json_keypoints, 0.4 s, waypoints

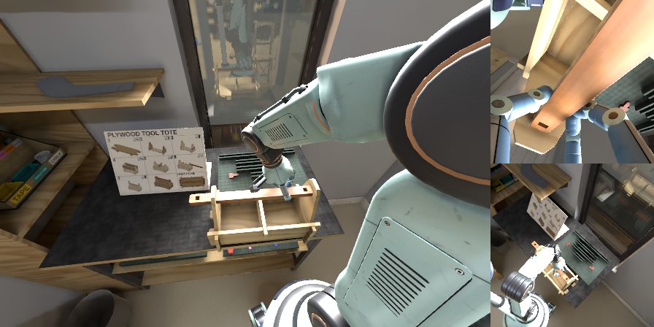R 317 -72 217, -13 -37 -92, 97 -26 -3, 22, tips 0 -34 146, -1 8 144, -12 8 142. Base. Camera 46 182 696, 65 -26 -72, -37 -93 0
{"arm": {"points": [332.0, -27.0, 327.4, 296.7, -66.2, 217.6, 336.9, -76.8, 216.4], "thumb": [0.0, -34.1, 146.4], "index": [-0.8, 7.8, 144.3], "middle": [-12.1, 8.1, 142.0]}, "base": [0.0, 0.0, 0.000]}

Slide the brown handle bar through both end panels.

{"arm": {"points": [330.2, -34.6, 325.5, 302.1, -75.8, 215.5, 328.0, -82.7, 214.8], "thumb": [0.0, -13.4, 139.4], "index": [-9.9, -12.3, 133.2], "middle": [-4.5, 2.8, 136.4]}, "base": [-0.1, -0.2, 0.000]}
